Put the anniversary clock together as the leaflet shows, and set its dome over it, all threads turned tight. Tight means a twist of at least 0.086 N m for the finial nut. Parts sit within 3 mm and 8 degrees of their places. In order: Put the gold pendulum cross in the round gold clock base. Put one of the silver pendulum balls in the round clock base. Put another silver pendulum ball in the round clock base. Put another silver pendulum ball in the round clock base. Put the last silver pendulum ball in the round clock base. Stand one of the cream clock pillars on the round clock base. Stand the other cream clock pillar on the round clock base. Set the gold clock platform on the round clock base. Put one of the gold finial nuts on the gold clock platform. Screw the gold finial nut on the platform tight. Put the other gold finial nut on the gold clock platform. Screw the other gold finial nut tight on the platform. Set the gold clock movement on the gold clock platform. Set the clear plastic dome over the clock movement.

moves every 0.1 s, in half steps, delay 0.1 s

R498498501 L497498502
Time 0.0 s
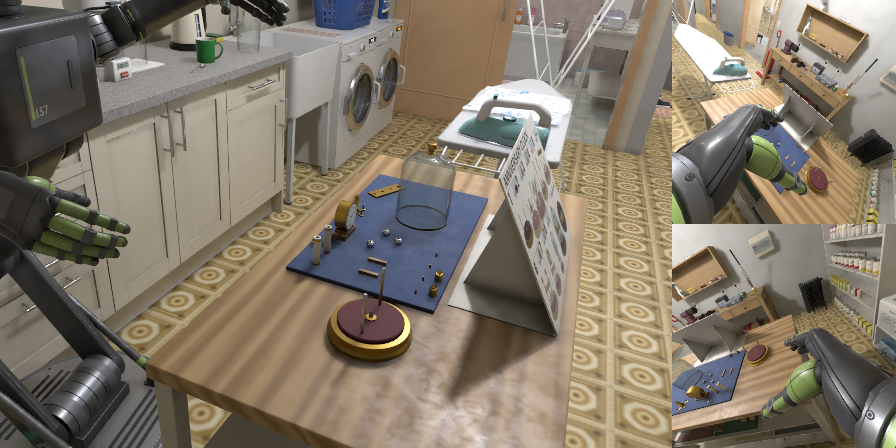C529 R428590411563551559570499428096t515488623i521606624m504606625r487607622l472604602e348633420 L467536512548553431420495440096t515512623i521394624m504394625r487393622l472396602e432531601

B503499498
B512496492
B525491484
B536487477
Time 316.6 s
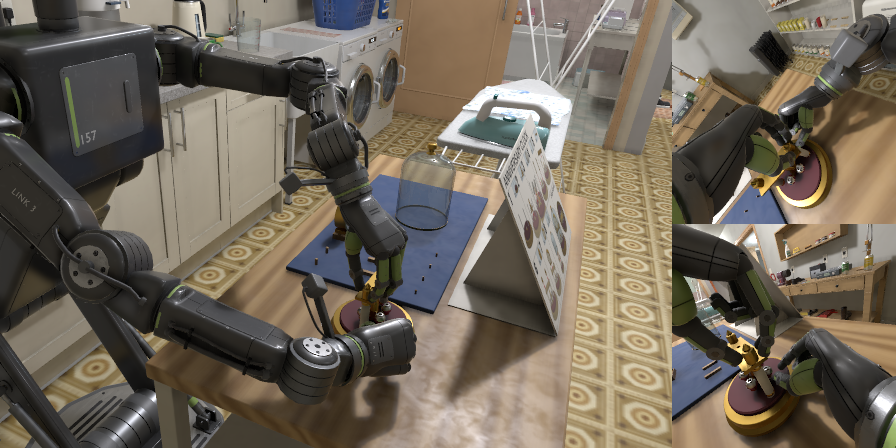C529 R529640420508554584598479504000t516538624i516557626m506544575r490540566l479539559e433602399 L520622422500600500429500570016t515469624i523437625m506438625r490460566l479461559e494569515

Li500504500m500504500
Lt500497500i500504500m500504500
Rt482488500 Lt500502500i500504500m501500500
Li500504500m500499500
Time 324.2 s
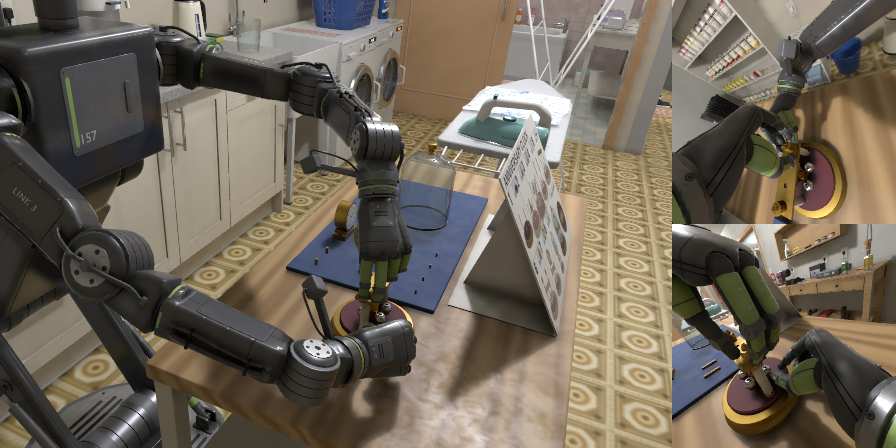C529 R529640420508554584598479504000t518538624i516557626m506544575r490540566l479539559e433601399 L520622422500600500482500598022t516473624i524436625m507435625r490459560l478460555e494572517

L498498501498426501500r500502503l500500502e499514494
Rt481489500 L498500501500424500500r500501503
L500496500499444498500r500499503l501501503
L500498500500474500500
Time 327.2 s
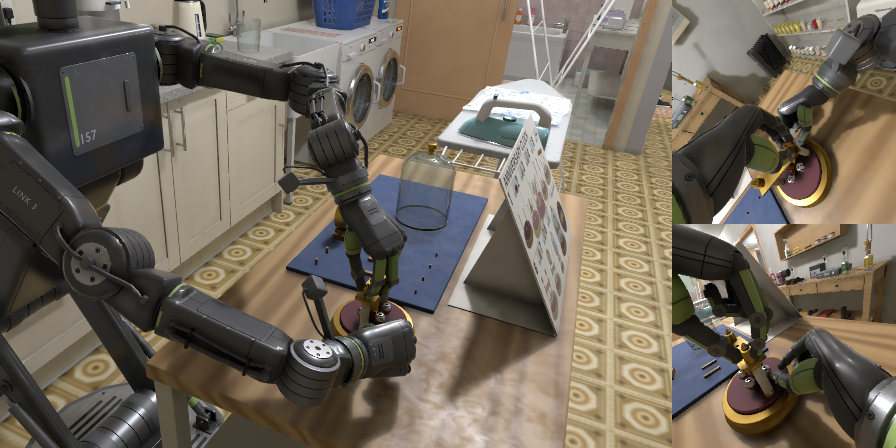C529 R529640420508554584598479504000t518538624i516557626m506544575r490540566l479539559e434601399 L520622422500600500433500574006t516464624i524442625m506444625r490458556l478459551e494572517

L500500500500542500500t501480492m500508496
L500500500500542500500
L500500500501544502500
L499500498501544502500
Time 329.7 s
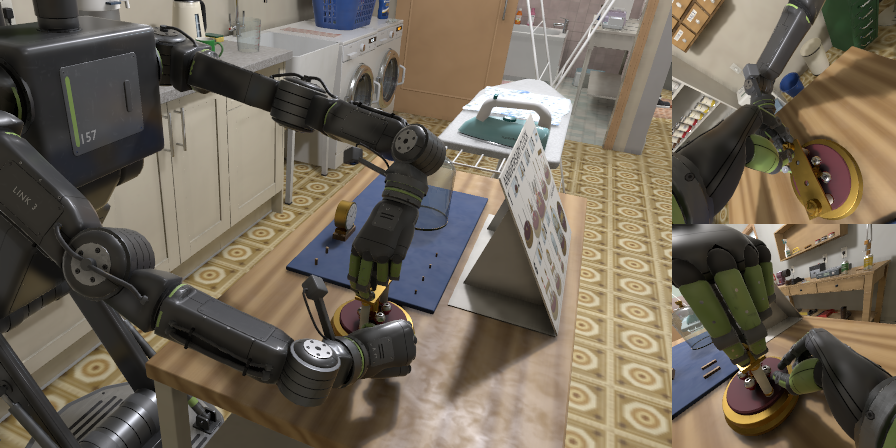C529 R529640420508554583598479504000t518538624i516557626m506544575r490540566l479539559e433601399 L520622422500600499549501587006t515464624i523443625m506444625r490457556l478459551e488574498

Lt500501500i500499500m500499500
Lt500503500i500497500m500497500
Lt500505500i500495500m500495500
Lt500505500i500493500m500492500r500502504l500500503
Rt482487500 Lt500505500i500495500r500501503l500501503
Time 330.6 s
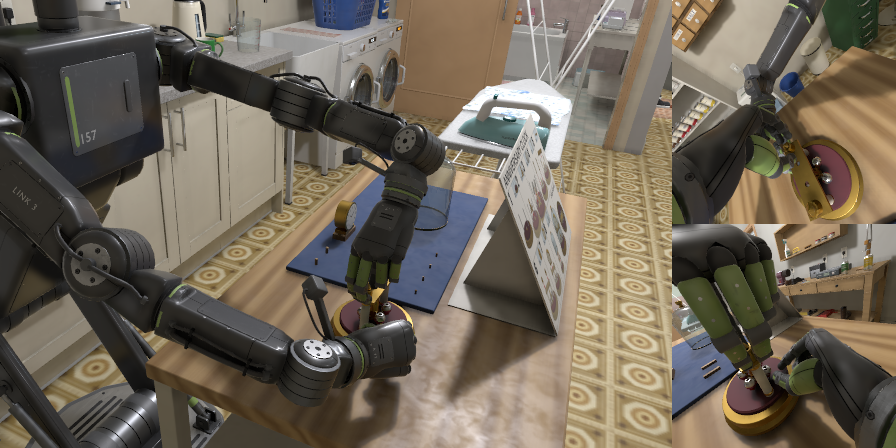C529 R529640420508554584598479504000t518538624i516557626m506544575r490540566l479539559e433601399 L520622422500600500549500587022t515472624i524435625m506434625r490459562l478460556e488574498

Lr500500502
hold
Li500499500r500501502l501501502
L499500503500498500500t500494499i500502500m500502499r500501501
L499500503500492500500t500500501i500499500m500499500r500501501
L501500502500470500500t501492498i499503499m500504499r500500499l500500499
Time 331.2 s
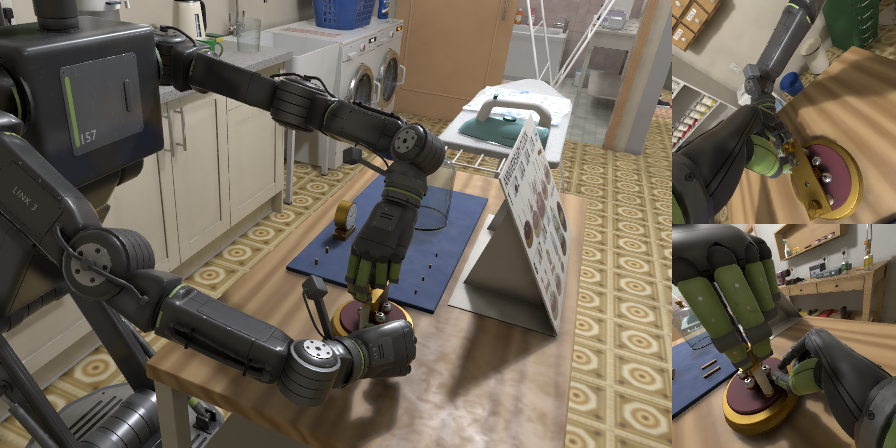C529 R529640420508554584598479504000t518538624i516557626m506544575r490540566l479539559e434601399 L520622422500600500549500587021t515471624i524435625m506435625r490459565l479461559e488574499

L501498502500448500500t500502501i500499501m500499501r500500501l500500501e524510567
L499498503500432500500t501493498i500503499m500503499r500500499l500499499
Rt482488501 L497500502498422501500t501489497i500506499m500505499r500500497l500499498
L496498500497420499500t500503500i500501500m500500501r500500501l500500501
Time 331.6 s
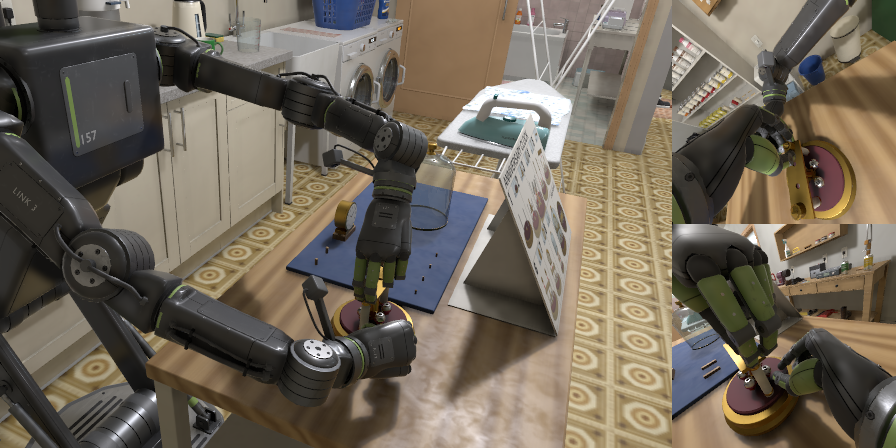C529 R529640420508554584598479504000t518537624i516557626m506544575r490540566l479539559e433601399 L520622422500600501516499599017t515468624i523436625m506436625r490460566l479461559e493575511

L496498500497422499500t499506501i500498501l500500501e506502529
L496498498498424501500t500508502i500497501r500500502e498518508
L499500498498426501500t500504501
L500498500498438501500t500501500
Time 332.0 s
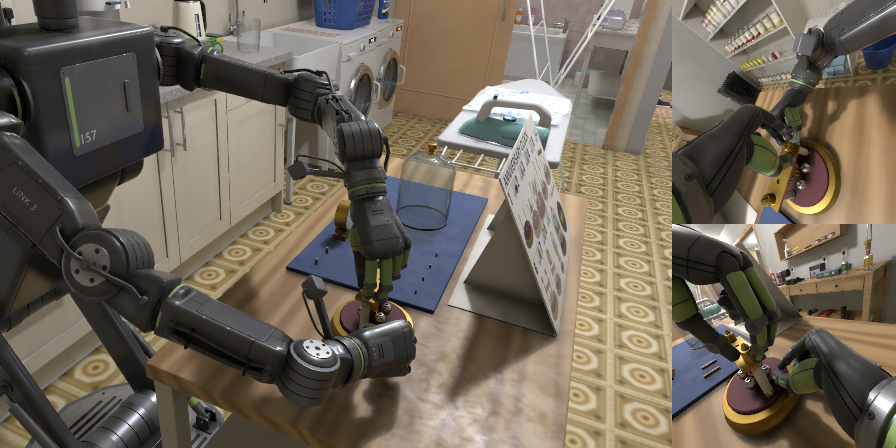C529 R529640420508554583598479504000t518538624i516557626m506544575r490540566l479539559e433601399 L520622422500600500459500591019t515470624i524436625m506436626r490460566l479461559e494576518

L501498502500466500500t500499500
L500498500
hold
Rt482487500
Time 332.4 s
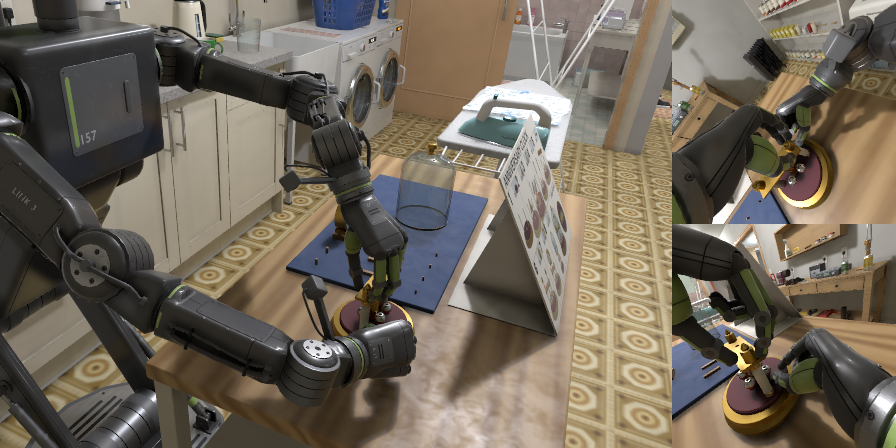C529 R529640420508554584598479504000t518538624i516557626m506544575r490540566l479539559e433601399 L520622422500600500434500576020t515471624i524436625m506436626r490460566l478461559e494576517

Lt500495500i500505500m500506500
L499500503500498500500
Lt500495500i500506500m500506500
L498500501500500500500t500495500i500506500m500506500
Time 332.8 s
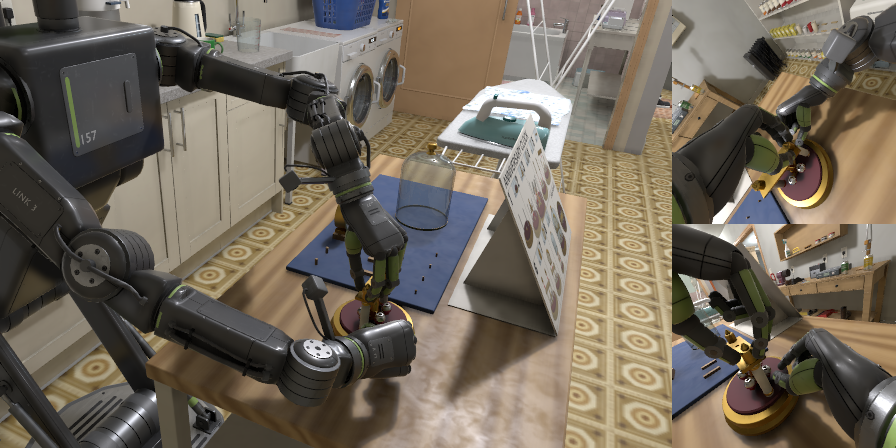C529 R529640420508554584598479504000t518538624i516557626m506544575r490540566l479539559e433601399 L520622422500600500434500575012t515467624i524440626m506441626r490460566l478461559e494576516

L500500500500502500500i500501500m500501499
Lt500497499i499502499m500503498
L498500501t501492497i499504498m500504497r500500498l500500499
Lt501488495i499506497m500506497r500500497l501500497
Lt501493497i499504498m500504498
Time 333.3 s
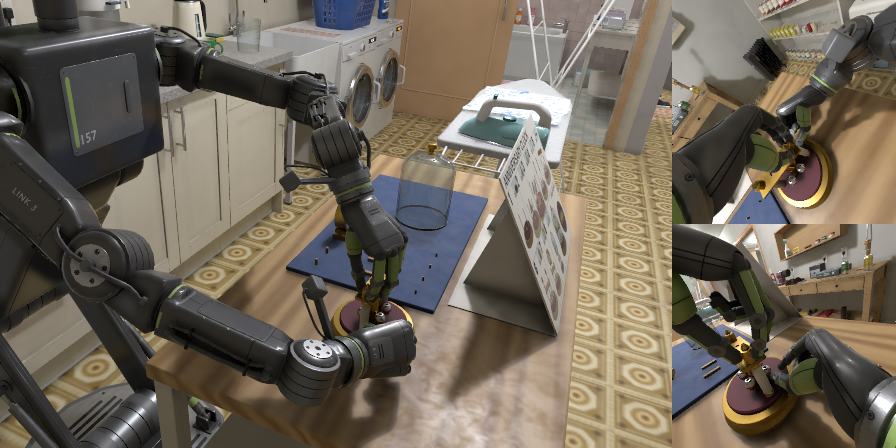C529 R529640420508554583598479504000t518538624i516557626m506544575r490540566l479539559e433601399 L520622422500600500435500576009t515465625i524441626m506442625r490460566l478461559e494576517

L500498500500510500500t501493498i499504499r500500497
L500498500500536500500r500500497l500500498
L500498500500560500500l500500498
L500498500501574502500r500500497l500500498e500498500
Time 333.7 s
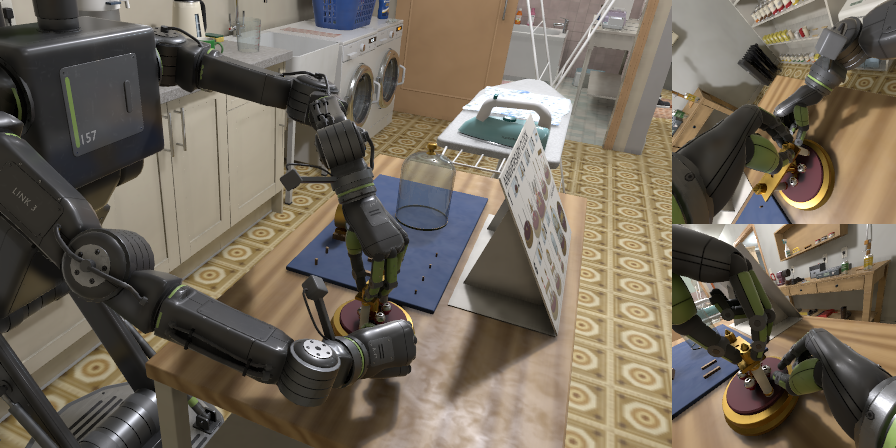C529 R529640420508554584598479504000t518538624i516557626m506544575r490540566l479539559e433601399 L520622422500600501444500583008t515465624i524441625m506443625r490460562l479461556e494577518

L500498500501580502500m500503499r500500497l500499498
L499498498500582500500
L499498498500582500500t499491497i499506498m500504499r499499498l500499498
L500498500500578500500t499489497l500499498
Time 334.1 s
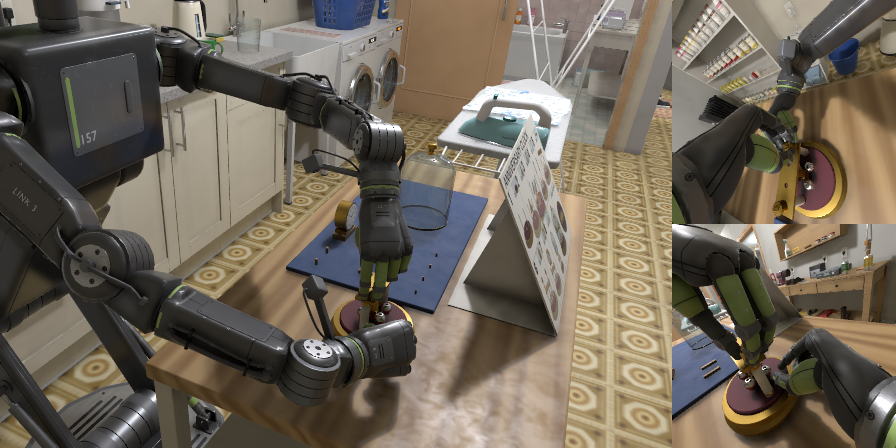C529 R529640420508554583598479504000t518538624i516557626m506544575r490540566l479539559e433601399 L520622422500600501498499600008t517465624i524441626m506443625r491460559l479460553e493577515

L500498500499570498500r500499498
L500496500499552498500t498489497r500499499
L498496501500526500500t497489496r500499499l500499499
Lm500502499r500499499
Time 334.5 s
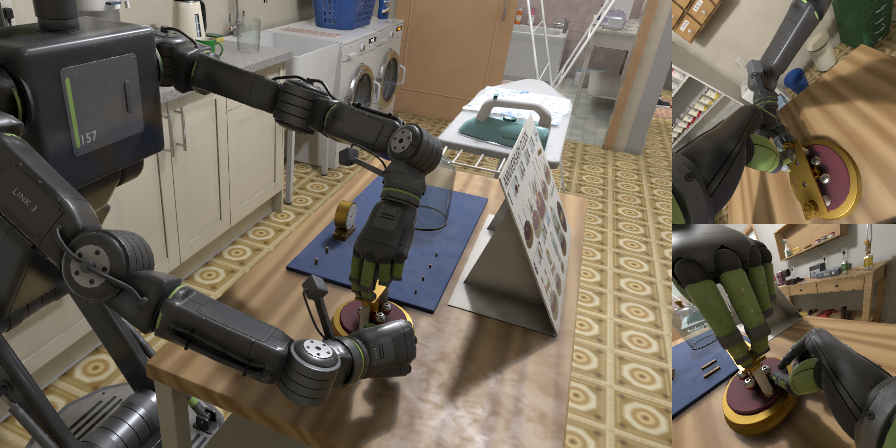C529 R529640420508554584598479504000t518537624i516557626m506544575r490540566l479539559e433601399 L521622422500600500546500589007t517465624i524441626m506445625r490459557l478459552e488575499

L498498501
hold
hold
L498498501501498497500t498494499i499504499m500501500
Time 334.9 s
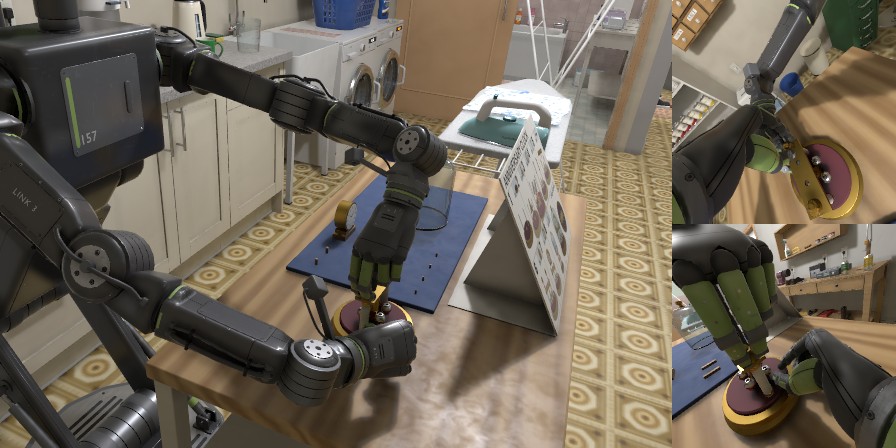C529 R529640420508554584598479504000t518537624i516557626m506544575r490540566l479539559e433601399 L521622422499600500549501587007t516465624i524441626m506445625r490458556l478458551e488574497

Rt481488501 L498498501501492497500t500499500i500501500m500501500
L498498501502472499500t500502500i500498500m500498500
Rt481489501 L499498503500450500500t500503500i500496500m500496500e524514567
Rt481488500 L498500504497432499500t500505500i500493500m500490500r500501502l500501501
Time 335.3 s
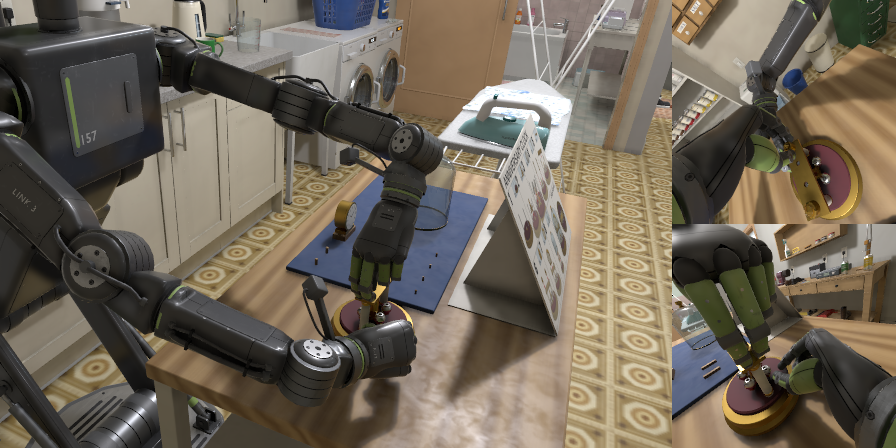C529 R529640420508554584598479504000t518538625i516557626m506544575r490540566l479539559e433601399 L520622421500600501541499591010t516467625i524441626m506444625r490458556l478458551e489576502

L498500504497422499500t500505499i500495500r500501504l500502504
L497500502498418501500t499503500r500503505l501503504
L498498501498420501500m500498500r500501506l501502505e504510526
L498500501498422501500l500500503e494536506
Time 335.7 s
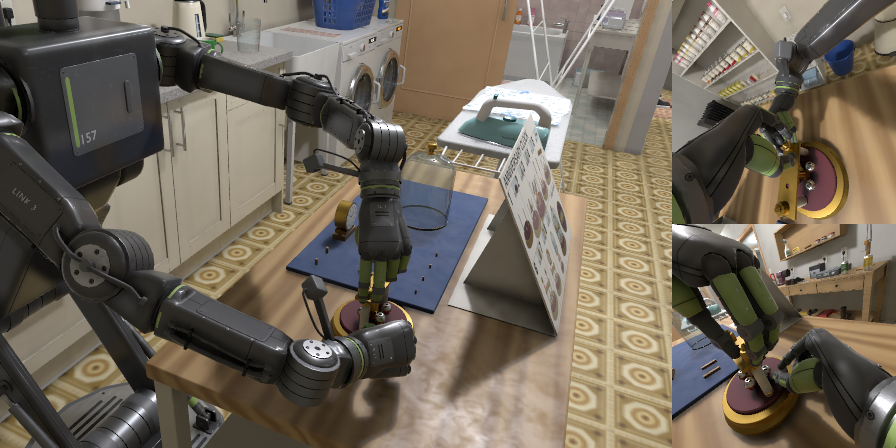C529 R529640420508554583598479504000t518538625i516557626m506544575r490540566l479539559e433601399 L520622422500600500487500599022t516472624i524435626m506435625r490459559l478460554e494576517

Rt481487500 L498500501498422501500r500499503l500500503e488544488
L500498500500426500500t500499500r500500502
Rt481487500 L500496500499452498500r500500502l501500502
Lr500500502
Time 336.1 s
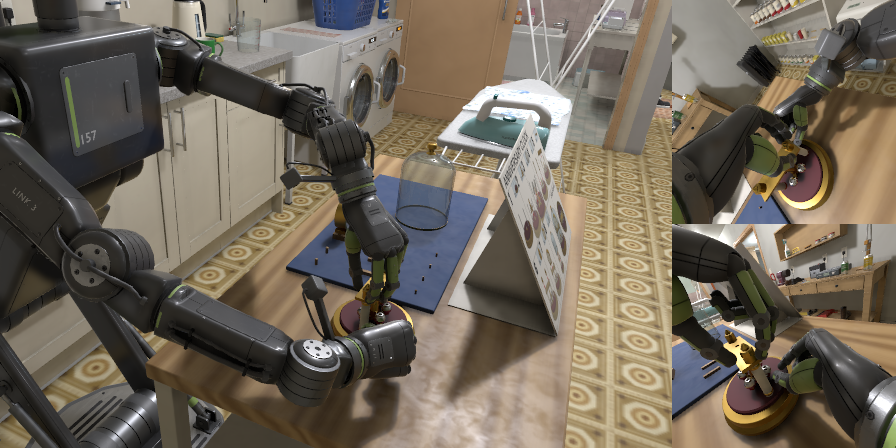C529 R529640420508554584598479504000t518538624i516557626m506544575r490540566l479539559e433601399 L520622422500600500436500576022t515472625i524435626m506435625r490460564l478461558e492583516

hold
Rt482486500 Ll500500501
Lt500494500i500506500m500505500
hold
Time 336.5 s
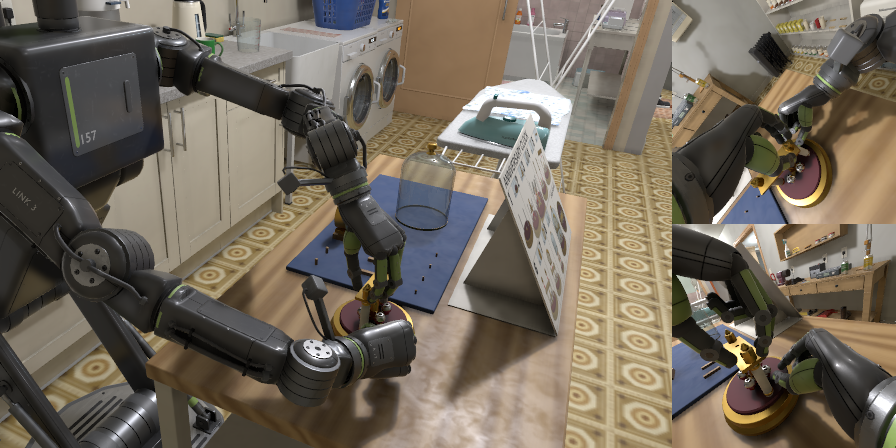C529 R529640420508554584598479504000t518538624i516557626m506544575r490540566l479539559e433601399 L520622422500600500430500571022t515471625i524435626m506435625r490460566l479461559e492583515

Lt500494500i500506500m500505500
Lt500495500i500505500m500505500
Lt500496499i499503499m500501500
Lt501489496i499507498m500504498r500500498l500500498
Lt502483493i498509496m500506496r500500497l501500497
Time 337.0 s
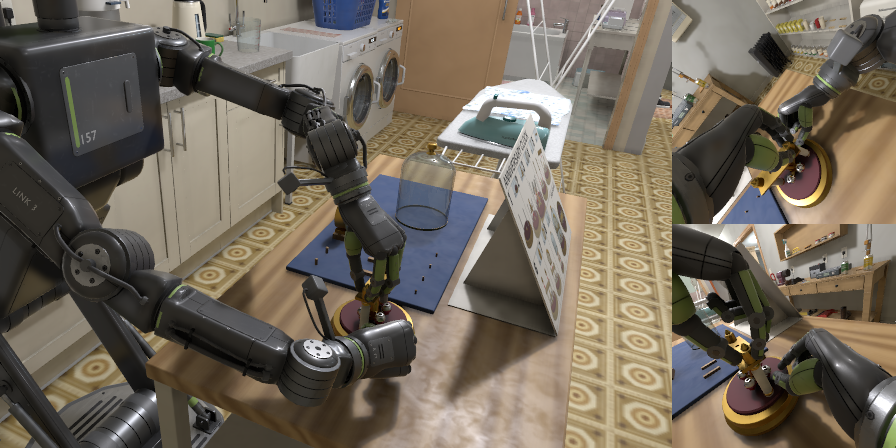C529 R529640420508554583598479504000t518538624i516557626m506544575r490540566l479539559e433601399 L520622422500600500430500571010t515465625i524441626m506441626r490460566l479461560e492583515

Lt501484494
Lt502484494i498510496m500507497r500500497l501499497
Lt502481493i498511496m500508497r500500497
Lt503480492i498512496m499509496l500500498
Lt503479492r499500497l500500498
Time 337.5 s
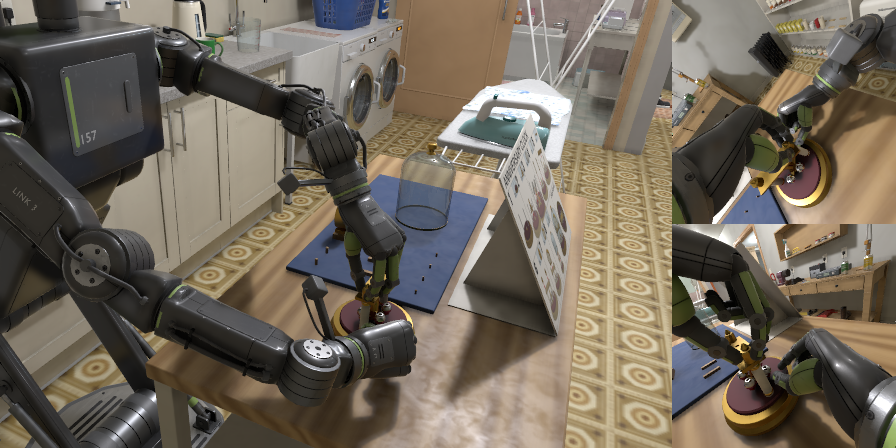C529 R529640420508554584598479504000t518538624i516557626m506544575r490540566l479539559e433601399 L520622422500600500430500571007t515464624i524442625m506442624r491460562l479460555e492583515

Lt503480492i497511496l500500498
Lt503481493i497510496m500507497r500499497l500499498
Lt503482493l500499498
Lm500506498r500499498
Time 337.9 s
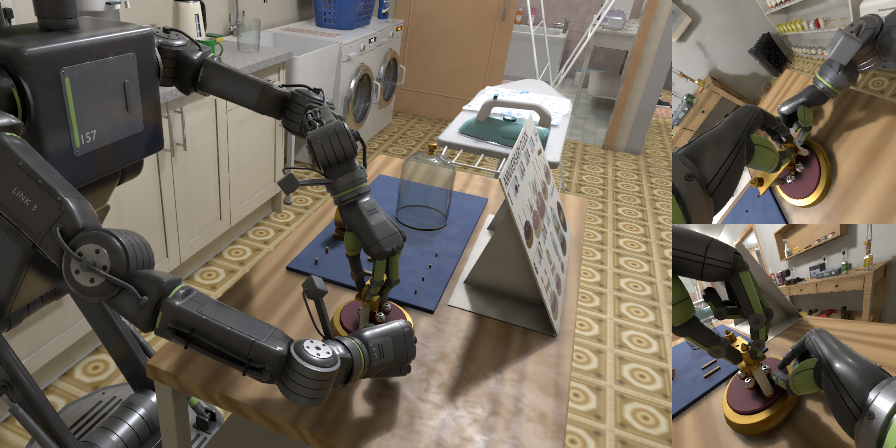C529 R529640420508554583598479504000t518538624i516557626m506544575r490540566l479539559e433601399 L520622422500600500430500571006t515463624i524442625m505443624r490459558l479459553e492583515

Lt502483494i498510497m500505498l500499498
Rt482487501 Lr499499499
Li498509497
Lt502485495r500499499
L500498500500504500500t502486495i498508497m501504498r500498499
L500498500500516500500
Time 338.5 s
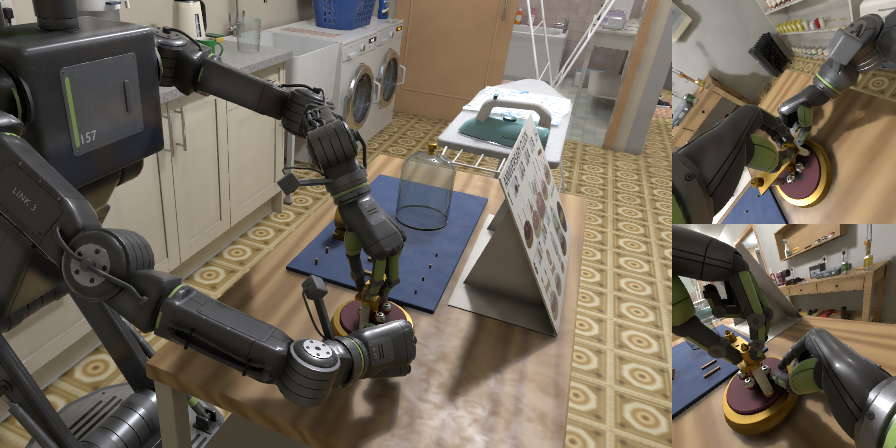C529 R529640420508554583598479504000t518538624i516557626m506544575r490540566l479539559e433601399 L520622422500600500430500572006t515464624i524442626m505443624r490458556l478458551e492583515

L500498500501530502500
L500498500501538502500t501486495
L500498500500542500500m500503499
L498498501500544500500
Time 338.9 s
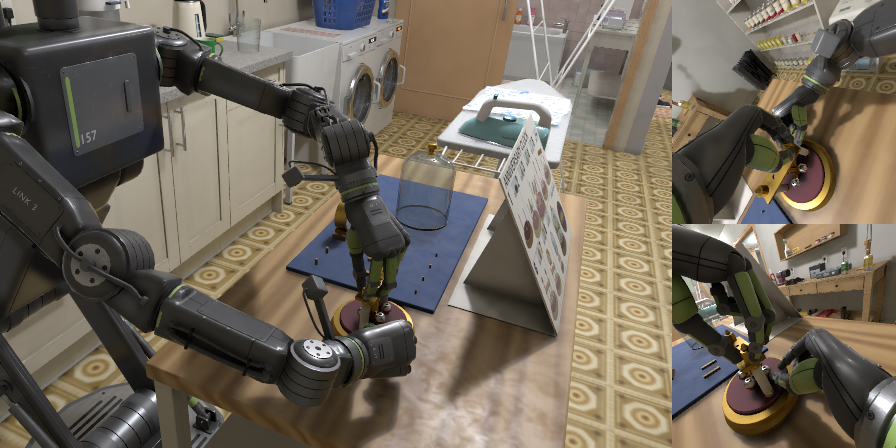C529 R529640420508554583598479504000t518538624i516557626m506544575r490540566l479539559e433601399 L520622422500600500448500586006t517464624i525442626m506443624r490457556l478458551e492583517

L497498499500544500500
Rt482487500 L499498498500544500500
L497498499500542500500
L497498499500538500500t498484494i497510496m500504498
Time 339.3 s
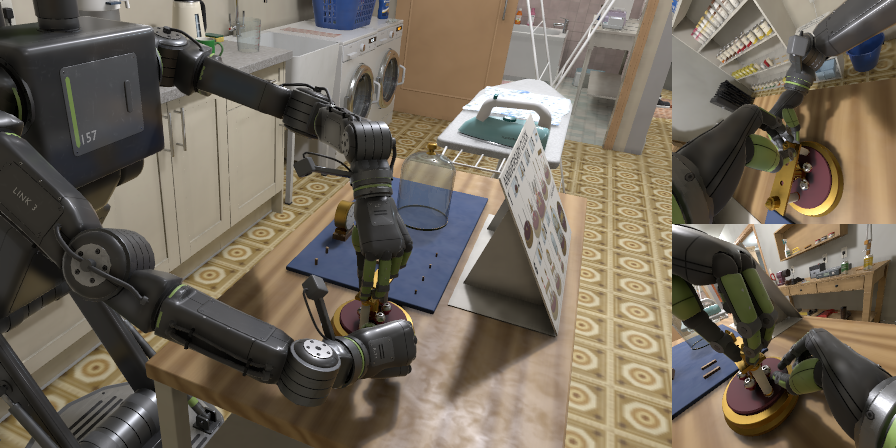C529 R529640420508554583598479504000t518538624i516557626m506544575r490540566l479539559e433601399 L520622422500600500479500598006t518464624i525442626m506443624r490457556l478458551e492583517

L497498499500528500500t497483494i497511496
L497498499500514500500
L497498499t497482493
Rt482488500 Lt496482493m500505498
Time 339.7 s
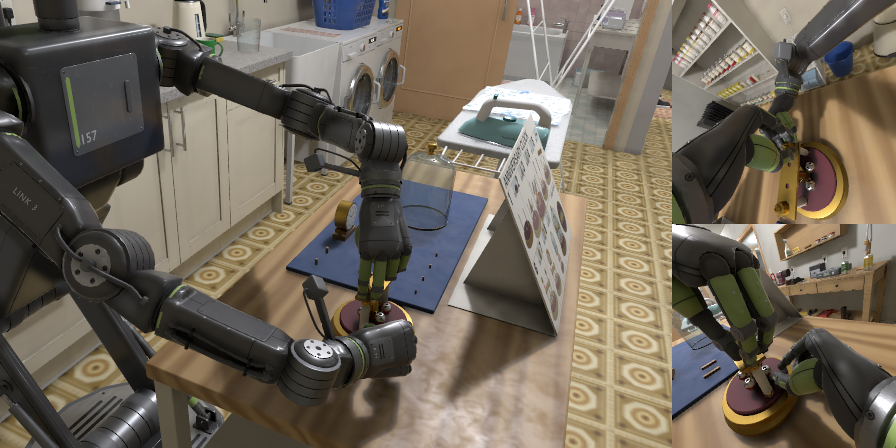C529 R529640420508554584598479504000t518537624i516557626m506544575r490540566l479539559e433601399 L520622422500600500495500600006t519464624i524442626m506443624r490457556l478458551e492583515

hold
Lt498490497i499506498m500503499
Lt500499500i500501500m500501500
Lt500502500i500498500m500498500
Rt482488501 Lt500504500i500496500m500496500
Lt499506500i500492500m500493500r500501502l500501501
Lt498506500m500492500r500502504l500502504
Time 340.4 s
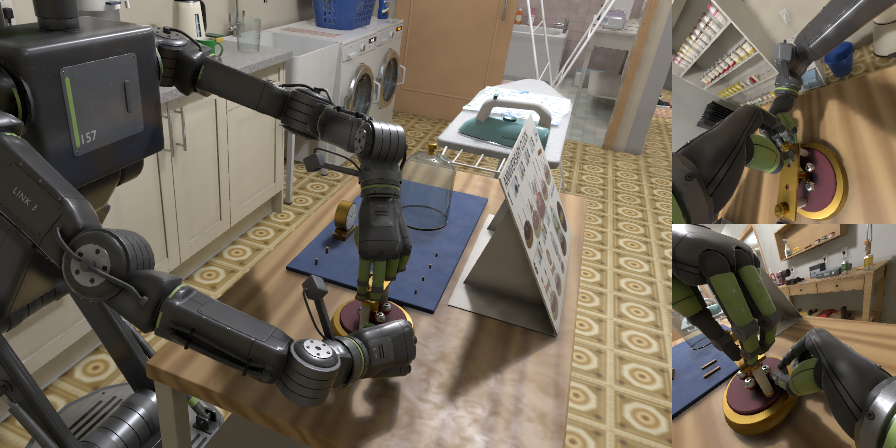C529 R529640420508554584598479504000t518538624i516557626m506544575r490540566l479539559e433601399 L520622422500600500495500600012t519467625i524440626m506440625r490457556l478458551e492583514

Rt482488501 Lt497504500i500496500m500495501r500504505l501502506
Lm500499501r500502506l500500504
Lr500500504l500500502
Rt482488500 Lt499500500m500501500r500499503l500500502
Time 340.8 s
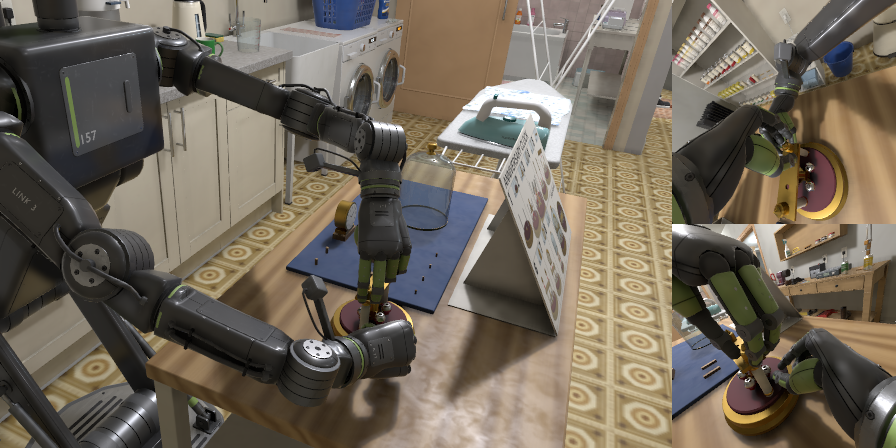C529 R529640420508554584598479504000t518538624i516557626m506544575r490540566l479539559e433601399 L520622422500600500495500600023t516472625i524434626m506434626r490460562l478460556e492583514

Lr500500502
Lr500500502
Lr500500502l500500502
hold
Rt482487500 Ll501500501
L501500502500494500500
L501500502500484500500l501501501
